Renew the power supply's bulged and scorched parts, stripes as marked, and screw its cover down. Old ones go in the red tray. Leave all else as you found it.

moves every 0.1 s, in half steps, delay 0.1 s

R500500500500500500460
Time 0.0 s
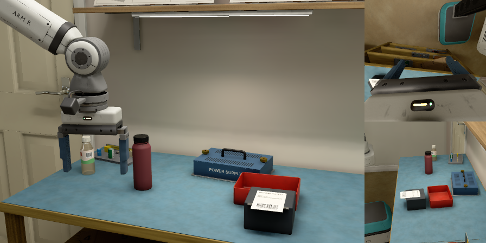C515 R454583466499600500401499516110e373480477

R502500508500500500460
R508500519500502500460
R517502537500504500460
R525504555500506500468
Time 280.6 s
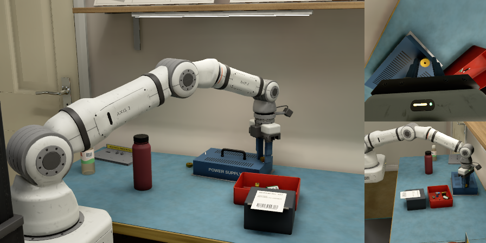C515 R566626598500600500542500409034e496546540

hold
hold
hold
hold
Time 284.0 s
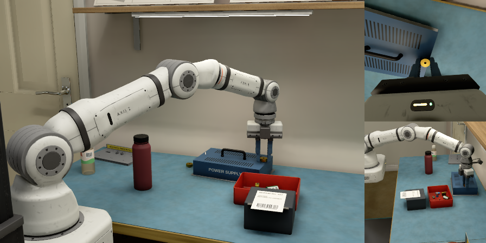C515 R566626599499600500597501477024e496547541

R499500498500562500500
R499500498500522500500
R500500500
R500500500499492498500
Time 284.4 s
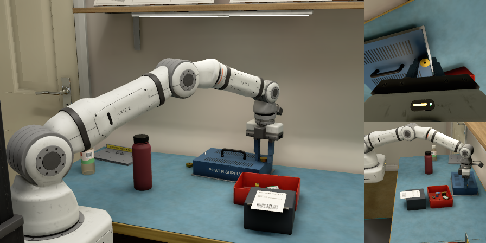C515 R566626598500600500581500442035e496546540

R501500502499454498500
R501498502500412500500
R500498500498394501500
R499500498498392501500
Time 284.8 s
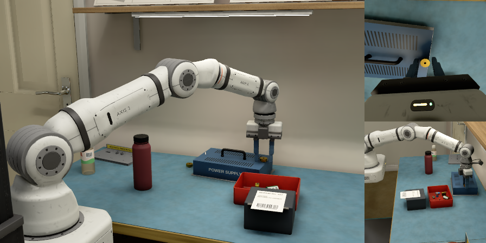C515 R566626599500600500598500482035e496546541

R498500501500392500500
R500498500500392500500
R499498498500390500500
R499500498500390500500
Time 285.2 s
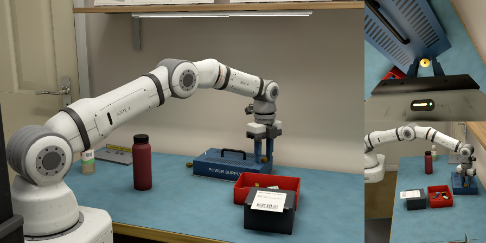C515 R566626599500600500580500560035e496546541

R500500500500392500500
R500498500499392498500
R500500500499392498500
R500498500498390501500
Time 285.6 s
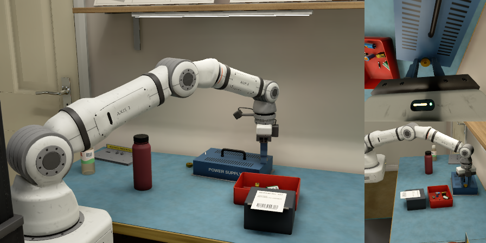C515 R566626598500600500511500599035e496545540

R500500500498390501500
R500500500500392500500
R499498498500392500500
R499498498499392498500
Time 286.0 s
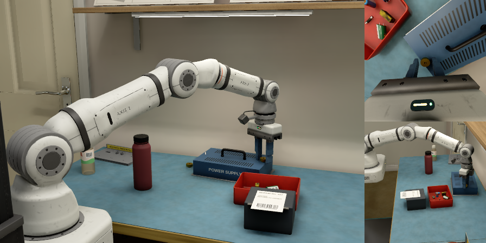C515 R566626598500600500434500576035e496546540

R500500500499392498500
R500498500498390501500
R500500500498390501500
R500500500500392500500
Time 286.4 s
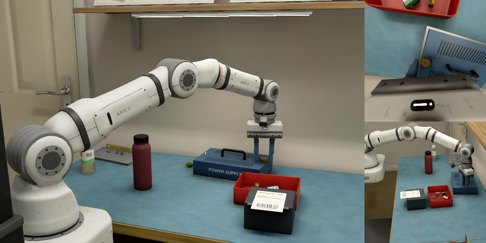C515 R566626598500600500400500503035e496546540

R500498500499392498500
R500498500499392498500
R498500501500390500500
R500500500500390500500
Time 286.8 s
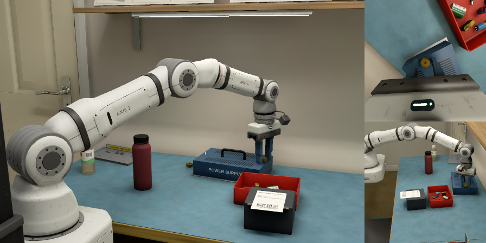C515 R566626599500600500430500429035e496546541

R501500498500392500500
R500500500498392499500
R500498500499392498500
R498498501500398500500
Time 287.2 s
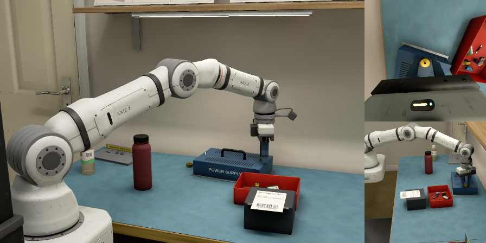C515 R566626599500600499504499400035e496546541

R499498498500436500500
R500500500500478500500
hold
R500500500500500500465
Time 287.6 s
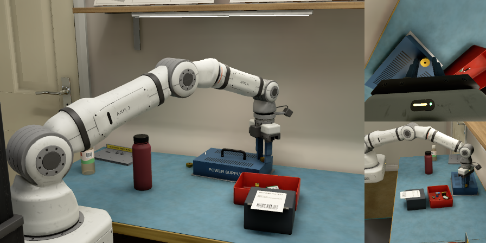C515 R566626598500600500542500409035e496546540

hold
hold
hold
hold
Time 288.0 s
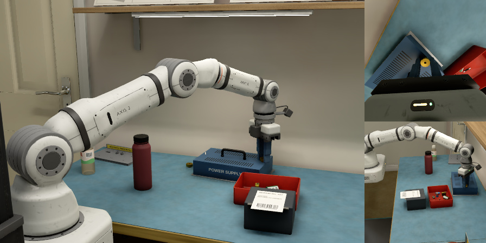C515 R566626599500600500542500409024e496546541

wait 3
R500500500500546500500
R500500500500592500500
R500500500500608500500
R500500500502608499500
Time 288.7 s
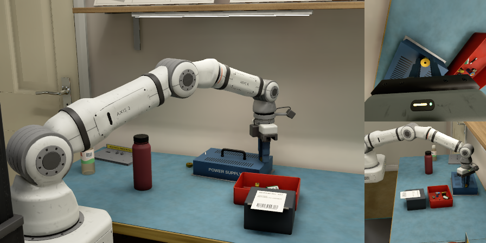C515 R566626598500600500509500400024e496546541

R500500500502608499500
R500500500502610501500
R500500500502610499500
R500500500502608499500
